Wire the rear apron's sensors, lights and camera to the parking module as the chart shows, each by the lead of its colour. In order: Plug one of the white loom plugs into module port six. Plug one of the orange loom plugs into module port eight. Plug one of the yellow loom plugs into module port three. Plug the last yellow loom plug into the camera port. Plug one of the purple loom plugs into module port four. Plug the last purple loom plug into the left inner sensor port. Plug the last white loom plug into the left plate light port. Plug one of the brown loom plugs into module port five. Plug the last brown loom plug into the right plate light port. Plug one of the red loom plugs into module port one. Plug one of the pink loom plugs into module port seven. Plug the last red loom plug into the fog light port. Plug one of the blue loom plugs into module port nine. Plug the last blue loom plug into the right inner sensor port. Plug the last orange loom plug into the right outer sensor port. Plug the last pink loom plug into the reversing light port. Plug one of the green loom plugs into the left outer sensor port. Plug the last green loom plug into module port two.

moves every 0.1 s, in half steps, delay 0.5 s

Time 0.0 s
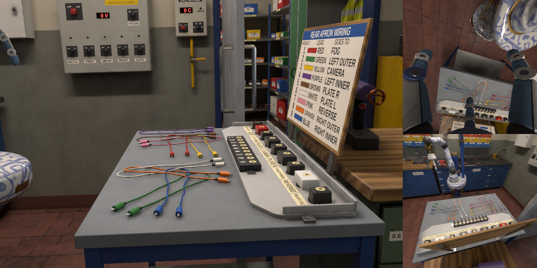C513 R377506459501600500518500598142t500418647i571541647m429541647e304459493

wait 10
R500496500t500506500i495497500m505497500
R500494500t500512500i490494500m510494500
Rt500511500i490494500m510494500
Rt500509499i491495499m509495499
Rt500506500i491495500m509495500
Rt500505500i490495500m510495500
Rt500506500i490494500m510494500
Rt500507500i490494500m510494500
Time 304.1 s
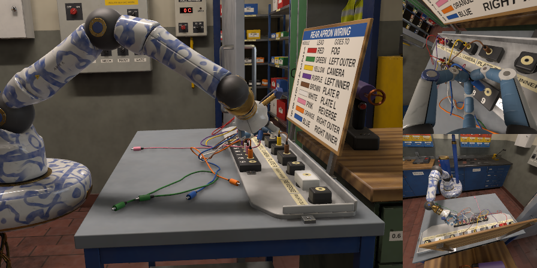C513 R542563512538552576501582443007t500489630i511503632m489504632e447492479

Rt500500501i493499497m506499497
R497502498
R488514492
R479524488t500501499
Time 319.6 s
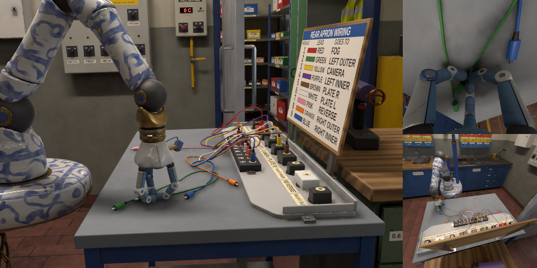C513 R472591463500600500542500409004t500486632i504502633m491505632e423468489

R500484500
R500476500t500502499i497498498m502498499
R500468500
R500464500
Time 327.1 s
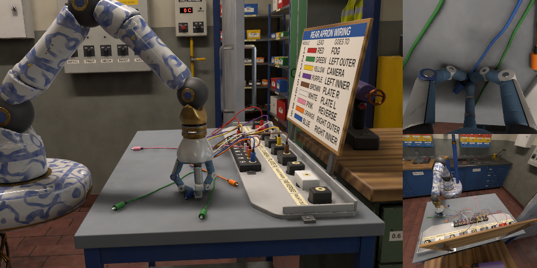C513 R496591470501600500594499465009t500484631i507504632m488507631e435477488

Rt500501500i499499499m501499500
Rt500503499i498499498m503498499
R497498498
R498492499
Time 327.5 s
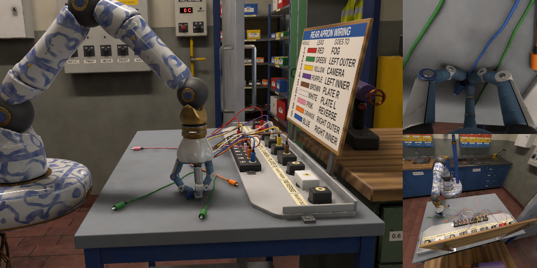C513 R496591470501600500594499465007t500484632i503502632m487507631e435477488

R500482500
R500476500m502499499
R498468499t500502499
R500464500
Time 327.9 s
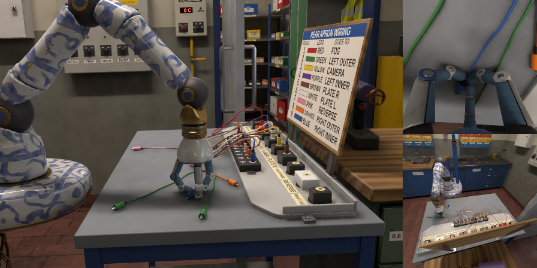C513 R496591470501600500594500465004t500485631i502501631m489507631e435477488

R500476500
R500492500
hold
hold
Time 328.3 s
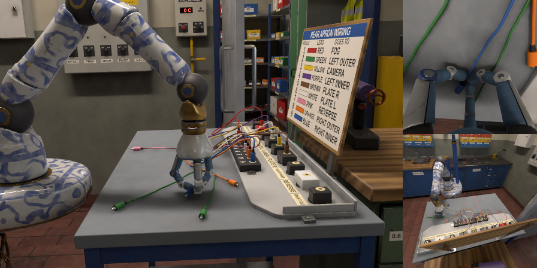C513 R495587470500600500594500465004t500485631i502502631m489507631e432475488

R503466499
R508432498
R524408497503504495500
R544400496511508488500
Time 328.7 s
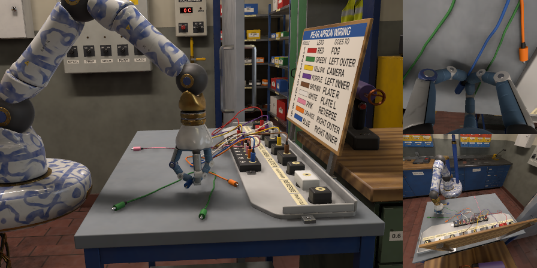C513 R495583470500600500594500465004t500485631i502502631m489507631e431474488

R569410494521514480500
R592430497529518471500
R609454507538522465500
R615468516545526463500
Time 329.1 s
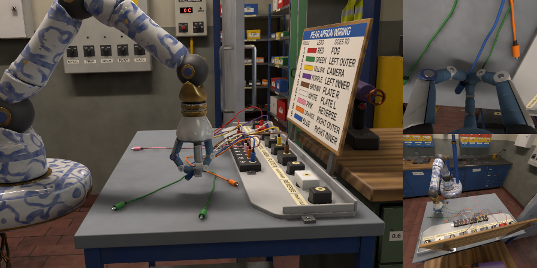C513 R497573470501600501594499465004t500485631i502502631m489507631e427471488

R616478526548526462500
R616482536550526462500
R612482545551522464500
R608480552549520468500
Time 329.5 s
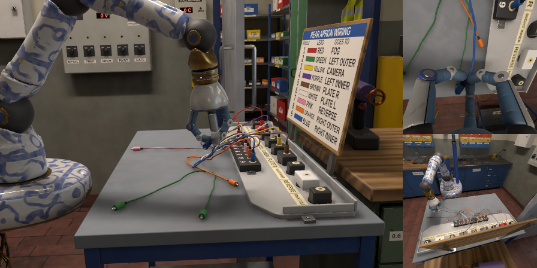C513 R514555470519597516588491454004t500485631i502502631m489507631e428472482

R605488559542516473500
R598504566532512481500
R586528569521508487500
R569550569510504492500
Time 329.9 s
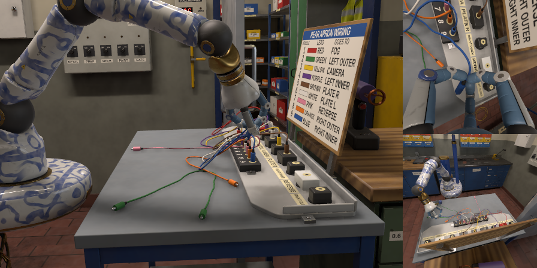C513 R539550477547578541575489435004t500485631i502502631m490507631e436480473

R549558560
R533558547
R521550533
R513536523t500502500m501499500
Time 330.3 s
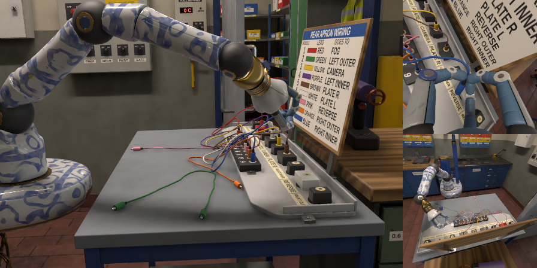C513 R561548491562556554567497426004t500485631i502502631m490507631e446493472

R505518511
Ri498498499
hold
R500500500
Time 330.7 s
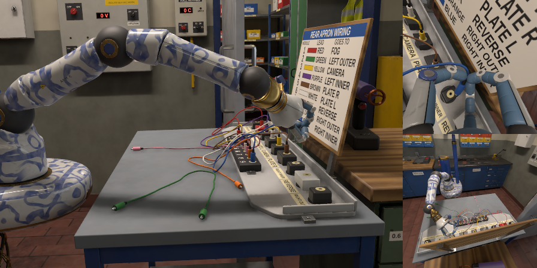C513 R571559502564554556567498426004t500485631i502502631m490507631e454504476

R498502499
R490514490t500502499e497494498
R484524482
R489528485
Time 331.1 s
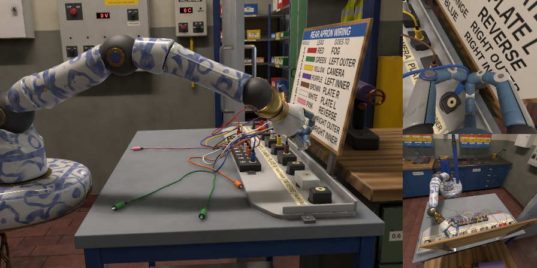C513 R572563504564553555567498425004t500486632i502502632m489507632e454505476

R498526492
R505524496
R505522496
R501514496498500503500
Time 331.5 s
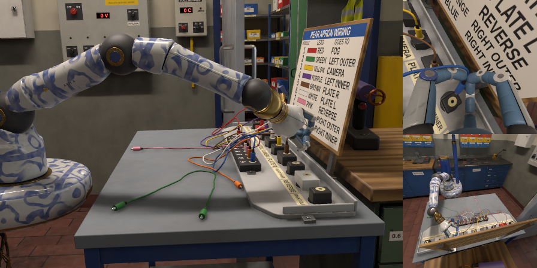C513 R571565503564553555566498425004t500486632i502502632m489507632e454504475

R495502494493500507500
R488498489489500512500
R485498483488502514500
R484498482487502515500
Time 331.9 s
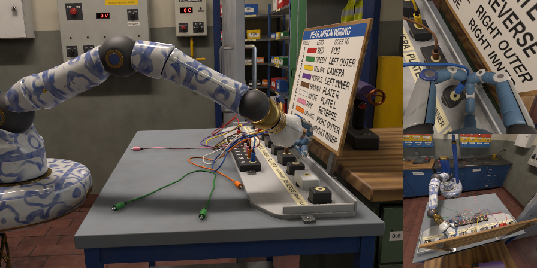C513 R570570501564553555566498425004t500486632i502502632m489507632e455508474

R482500483486500517500t500503499i496498498m502498499
R485502487487498515500i496498497
R487502487488500514500i495498497
R491504492492500509500m502499499
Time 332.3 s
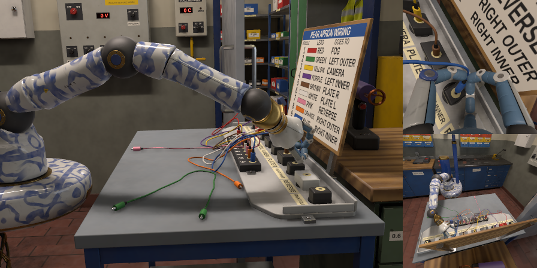C513 R569571500561560552567498425004t500486632i503502632m490507632e455506477

hold
hold
hold
R500510500t500505497i492495494m505497496
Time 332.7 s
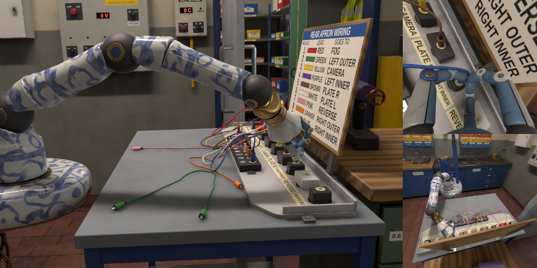C513 R566570496554570546567498426003t500486632i503502632m490506632e454504480

R500516500t500506496i491495493m506496495
R501522498i491494493
R504526498t500507497i490494493m507496496
R507528500t500507496i489494492m507496495
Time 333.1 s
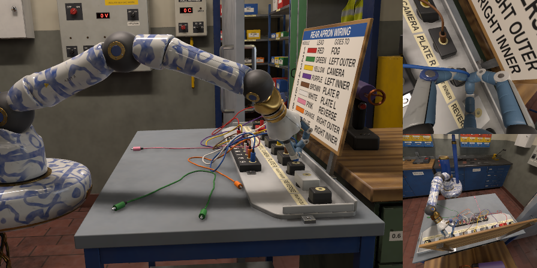C513 R565570496552573545567498426003t500486632i503502632m490506632e454504481

R508532506t500508496i489493492m507495495
R504532508t500509495i488493492m508495494
R497530508
R493524503
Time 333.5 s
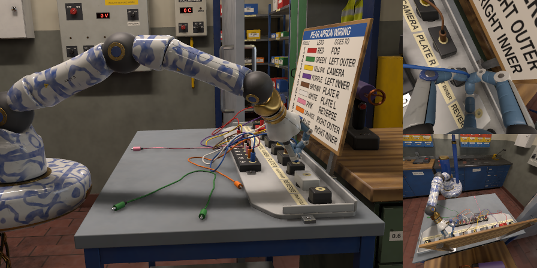C513 R565571495552572545567498426002t500486632i503502631m492505630e455505481

R494524498t500510495i487493491m509494494
R497522493
R501522491
R503524495
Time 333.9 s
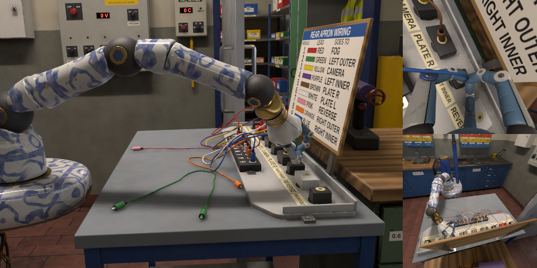C513 R565573497552573545567498426001t500486631i503501630m492505629e455506481

R504524498
hold
R501524498
hold
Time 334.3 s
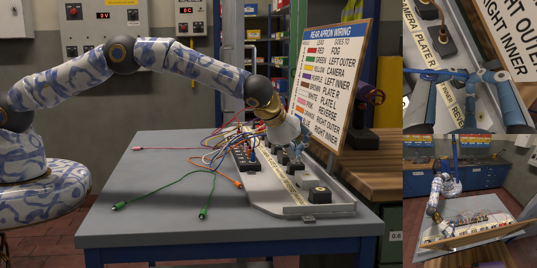C513 R565573496552572545567498426001t500486632i503501630m493505630e455506481

hold
R499510497t500508496i489494494m506496496
R499500497t500506497i490495495m504497497
R501496498t500505497i492496496m503498498
R501496498t500505497i493497496m503498498
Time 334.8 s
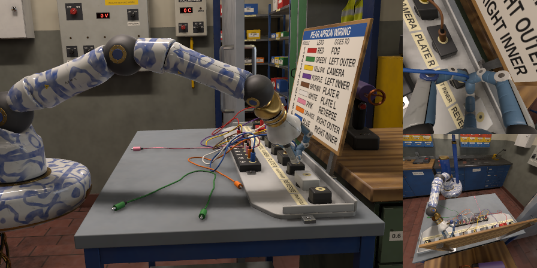C513 R565573496552573545567498426001t500486632i503501630m493505630e455506481

Rt500503498i498500498m500500499
Rt500498499i507505500m495503501
Rt500495500i513508501m492505502
Rt500495500i514508501
Rt500496500m495503501
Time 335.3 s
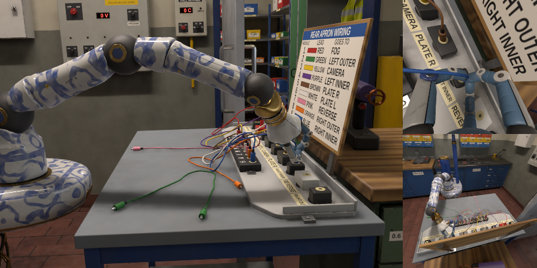C513 R565572496552573545567498426002t500486633i503501632m492505630e455505481

Ri504502501
hold
hold
hold
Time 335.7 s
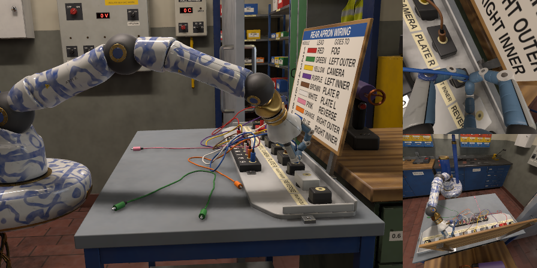C513 R565572496552573545567498426015t500482633i511506632m486508632e455505481

R497496498t500501500
R480480486
R458462473
R431452463
R414454456
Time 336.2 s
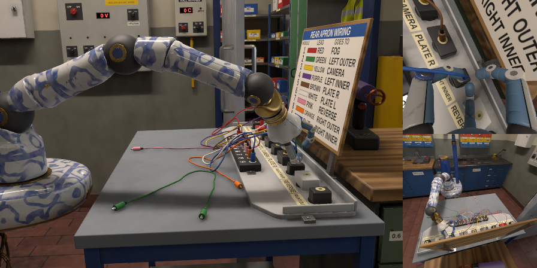C513 R565572496552573545567498426024t500479633i517510633m483510633e455505481

R411464456
R422474461
R453488477
hold
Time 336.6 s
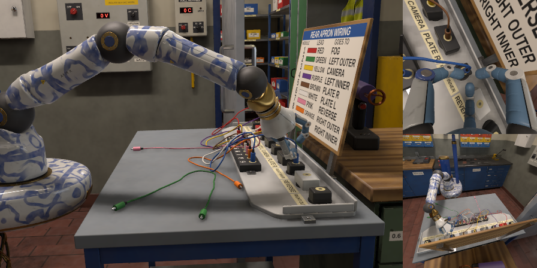C513 R557565491553573544567497425024t500480633i517510633m483510633e448493478

R498500499
R500500500
R497500501
R480500501493494500500
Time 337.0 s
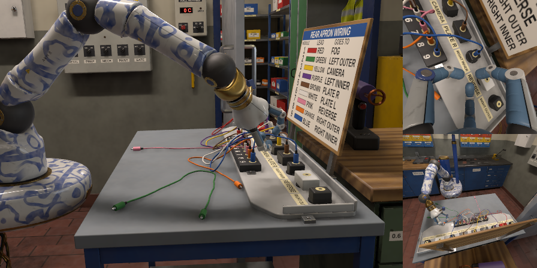C513 R541559483553573544566497425024t500480633i517510633m483510633e437480475

R461500500483486500500
R456504504470472501500
R462510510459460503500
R468512515452448506500
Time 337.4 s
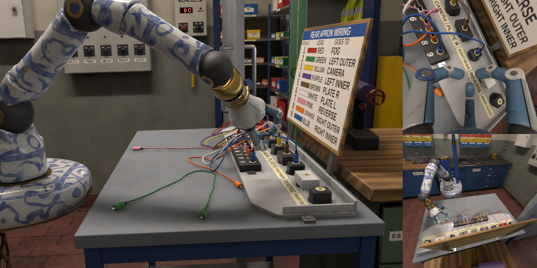C513 R541560483552573545567498426024t500480633i517510633m483510633e436480475

R470514516448440508500
R472516517448434513500
R473518518453432516500e523518545
R476522518458430520500
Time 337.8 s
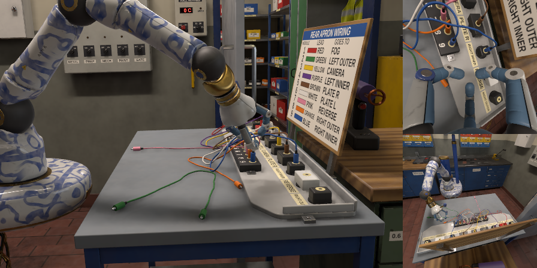C513 R532561484544582538580484442024t500480633i517510633m483510633e433476479

R476524520461432522500
R478526519469442520500
R479528520479454517500
R484532520488470514500
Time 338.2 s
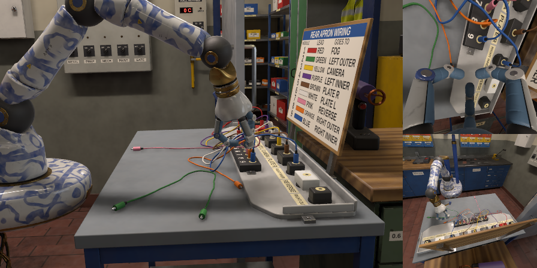C513 R525565487523595520597479493024t500480633i517510633m483510633e435478487

R489534519494484508500
R494520513
hold
R498500499
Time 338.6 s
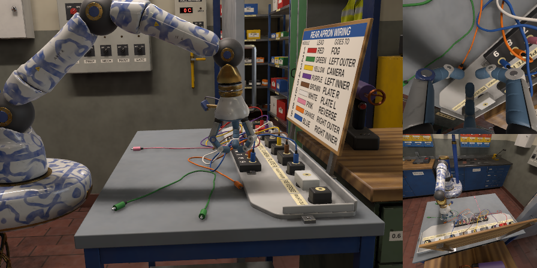C513 R520570491503600503592496538024t500480633i517510633m483510633e440483493

hold
hold
hold
R496526509
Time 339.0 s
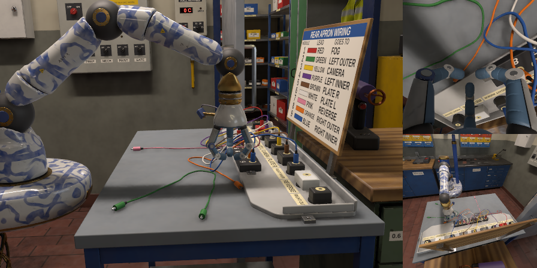C513 R518575493500600500589500545024t500480633i517510633m483510633e442485495

R495552518498500499500
R494564520
R493560517
R496548509
R498534503
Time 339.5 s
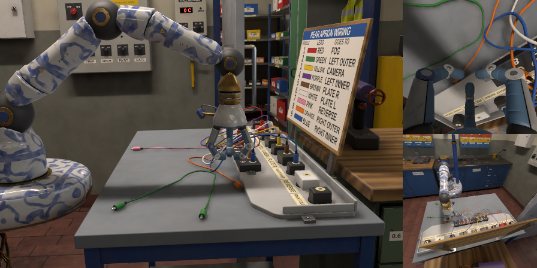C513 R518575493500600501589500545024t500480633i517510633m483510633e442485496

R496522502
hold
R497520501m500501503
hold
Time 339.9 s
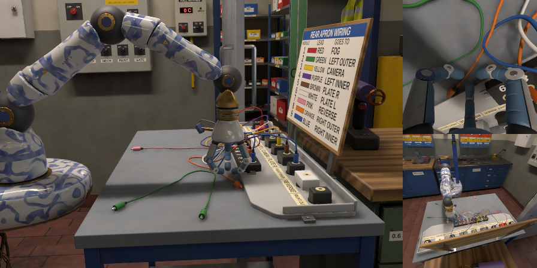C513 R517589497500600500589500545024t500480633i517510633m483510633e445488498

R497518501m500502504
R497508501
R496498502503504507500m500502505
R497498505503522507500
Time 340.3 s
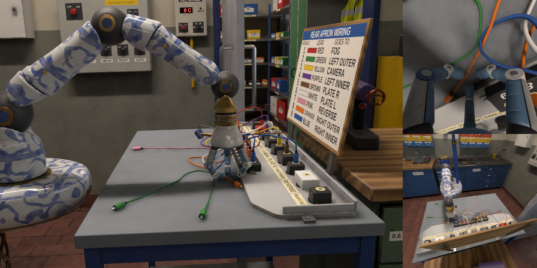C513 R517590497503600499589498545023t500480633i517510633m483509630e444488498

R498502506502540504500
R499508504502530504500m500499500
R497512501501512503500
R500514500m499500499
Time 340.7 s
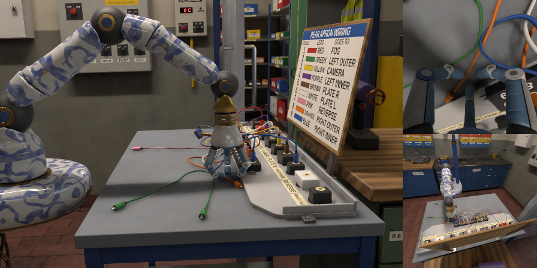C513 R517589498502600499590499544024t500480633i517510633m483510634e444488498

R500510500502500501500
R500508500
Rm498503501
hold
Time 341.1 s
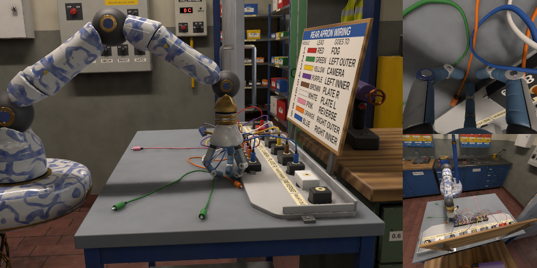C513 R516590498500600499597500526023t500480633i517510633m484509634e444489500

Rt500499500
R502506497m497504502
R498504484t500499501i501501501
R495502468502502501500
R495500458502504501500m497504502
R498502457499504502500m497503502
R499502458499504502500m497501502
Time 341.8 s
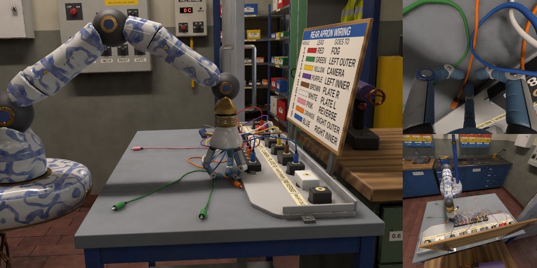C513 R516591498501600500597500525022t500480632i517510632m484508632e445489500

R500502464
R500504478500502500500
R500504493m497500501
R499504497
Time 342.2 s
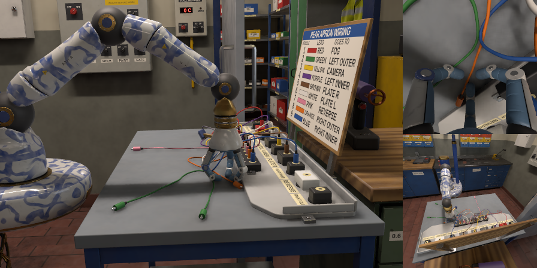C513 R516590492500600500597500524024t500480633i517510633m483512633e445488496

Rm497499501
Ri500500501m497499502
hold
Rm498499502
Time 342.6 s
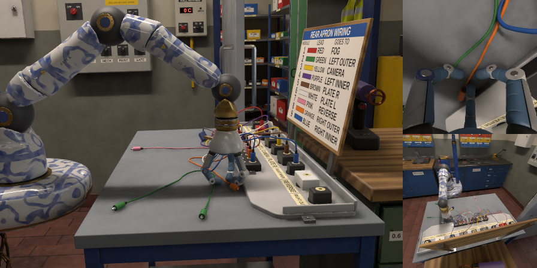C513 R516590486500600500598500522025t500480633i517510633m483512633e445488494

hold
hold
hold
hold
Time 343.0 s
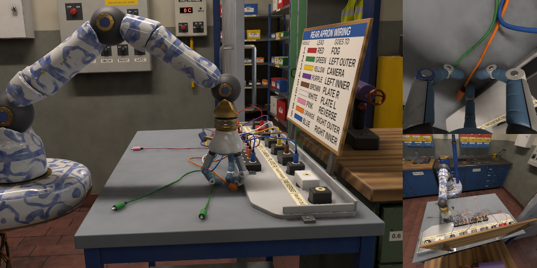C513 R516591486500600500598500522025t500480633i517510633m482511633e445488494

hold
Rm499499502
R497504498
R492502497m499499501
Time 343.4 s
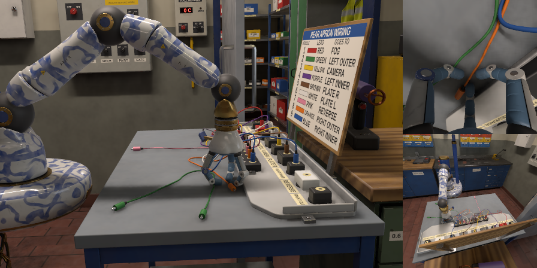C513 R516590486500600500598500522025t500480633i517510633m482510633e445488494

R488502497i500499500
R488502497m498499501
R489502498i501499500
hold
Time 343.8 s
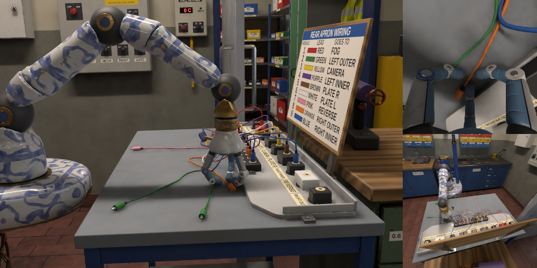C513 R516590486500600499598500522024t500480633i517510633m482510633e445488494

R500502500
R507502500t500500499
R510502500
Ri500501500m499502501
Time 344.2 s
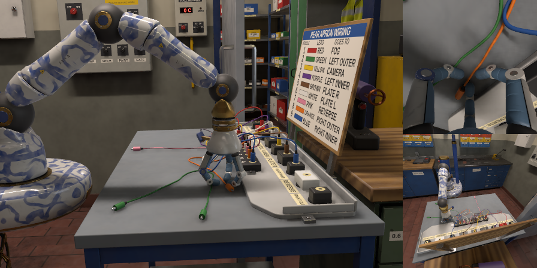C513 R514590485500600499598500522024t500480633i517510633m483510633e444486494

hold
Rt500500501i500502501
Rm499503502
hold
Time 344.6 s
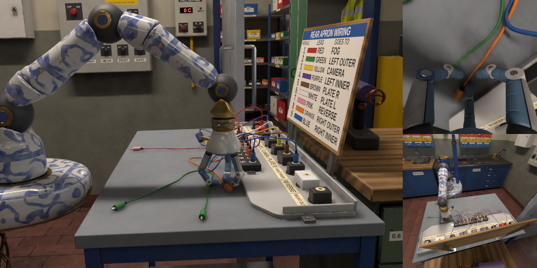C513 R514591485500600499598500522023t500480632i518509632m482508632e444487494

R502500501500496500500
R506500499500490500500m498503501
R507502493502490501500
R506502485
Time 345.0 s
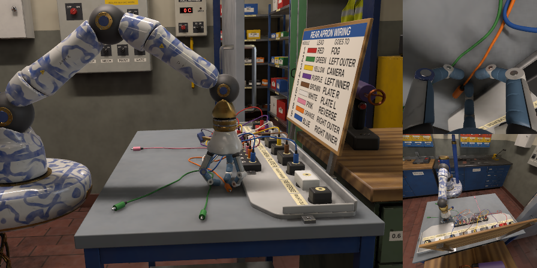C513 R514591485500600499598500522023t500480632i517510632m483508632e444487494

R504502481
R502502479
R501502484
R501504491
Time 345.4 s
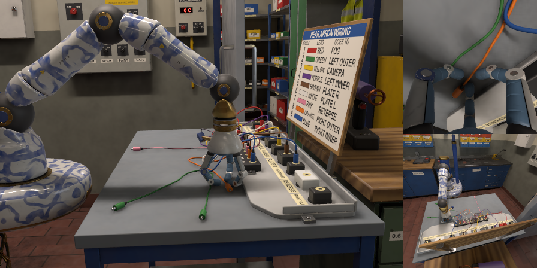C513 R515590485500600499597500526024t500480633i517510633m482510633e445488493

R499504497t500505500i496497500m503497501
Rm503497500
Rt500505500i496497500m504497500
Rt500504500i496498500m504497500
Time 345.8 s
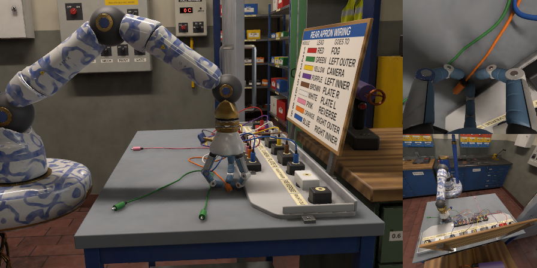C513 R516590482500600500596500527025t500480633i517510633m482511632e445489491

Rt500503500i496498500
Rt500498500i496498500m499500500
Rt500498500i496497500
Ri496497500
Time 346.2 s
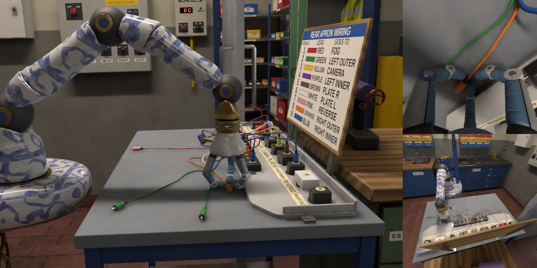C513 R516591481500600500596500527017t500485632i514508632m485509632e445489491

Ri496498501
Ri496498501m499500501
Ri496498501
Ri496497500
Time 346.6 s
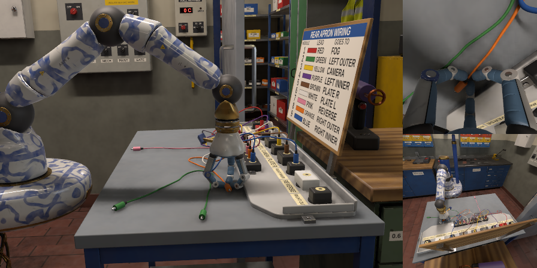C513 R516591481500600500596500527012t500486632i510506632m487508632e445489491

Ri496497500
Ri496497500
Rt500502499i498499498m502499499
Rt500504498i497499497m504498498
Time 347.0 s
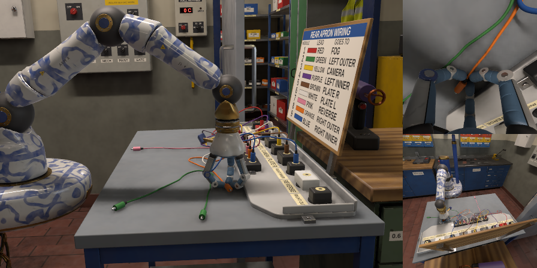C513 R516591481500600500596500527010t500485632i506504632m486508632e445489491

R499500497
R501494498t500503499
R501486498i498498499
R498478499m500499500
